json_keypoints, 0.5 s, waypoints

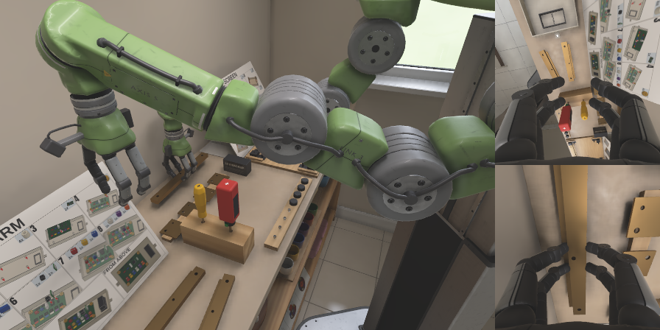R 570 -464 43, 0 0 -100, -81 59 0, 22, tips 18 -19 146, 18 19 146, -18 19 146, -18 -19 145. L 635 -19 336, 0 0 -100, 66 -75 0, 39, tips 18 27 147, 18 -27 147, -18 -27 147, -18 27 147. Base. Camera 484 453 676, -13 -82 -56, -98 18 -3
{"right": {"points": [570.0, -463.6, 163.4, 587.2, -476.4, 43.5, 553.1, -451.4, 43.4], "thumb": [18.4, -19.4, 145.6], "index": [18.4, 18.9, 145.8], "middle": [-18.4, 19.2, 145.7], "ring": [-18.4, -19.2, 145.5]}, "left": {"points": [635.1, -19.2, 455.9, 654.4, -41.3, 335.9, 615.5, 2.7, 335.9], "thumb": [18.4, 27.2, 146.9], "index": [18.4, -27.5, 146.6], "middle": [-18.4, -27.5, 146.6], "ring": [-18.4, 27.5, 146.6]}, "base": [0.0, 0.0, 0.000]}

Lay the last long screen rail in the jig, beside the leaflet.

{"right": {"points": [442.3, -482.6, 227.5, 448.8, -494.3, 107.5, 435.8, -470.3, 107.5], "thumb": [18.4, -4.5, 139.7], "index": [18.4, -2.9, 136.8], "middle": [-18.4, -2.3, 136.7], "ring": [-18.4, 2.6, 136.5]}, "left": {"points": [634.4, -18.8, 455.9, 653.9, -41.1, 336.0, 614.9, 3.1, 335.9], "index": [18.4, -27.9, 147.0], "middle": [-18.4, -27.9, 147.0], "ring": [-18.4, 27.9, 147.0]}, "base": [0.0, 0.1, 0.000]}
